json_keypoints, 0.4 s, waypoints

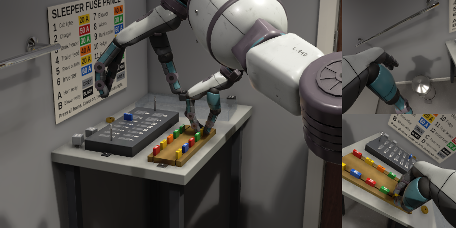R 527 -420 861, 0 0 -100, 92 -40 0, 3, tips 21 46 153, 33 68 155, 9 69 154. L 681 5 1100, 0 0 -100, -100 0 0, 119, tips 21 13 152, 30 -130 154, 6 -130 154. Base. Camera 625 1117 1408, 0 -95 -31, -100 1 -1
{"right": {"points": [526.9, -419.2, 980.6, 516.7, -415.2, 860.6, 537.3, -424.2, 860.7], "thumb": [21.4, 45.9, 152.7], "index": [32.8, 68.2, 154.9], "middle": [8.8, 69.4, 154.1]}, "left": {"points": [681.1, 4.6, 1220.0, 611.6, 4.6, 1100.0, 750.6, 4.5, 1100.0], "thumb": [21.3, 13.5, 151.9], "index": [30.0, -129.6, 153.6], "middle": [5.8, -130.1, 154.5]}, "base": [0.0, 0.0, 0.000]}

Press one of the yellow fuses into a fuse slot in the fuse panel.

{"right": {"points": [546.4, -429.3, 1010.6, 537.2, -427.4, 890.6, 556.6, -432.3, 890.7], "thumb": [24.5, 68.6, 144.4], "index": [30.4, 54.9, 149.7], "middle": [7.8, 59.4, 149.6]}, "left": {"points": [681.2, 4.5, 1220.1, 611.7, 4.5, 1100.1, 750.7, 4.5, 1100.1]}, "base": [-0.3, 0.7, 0.000]}
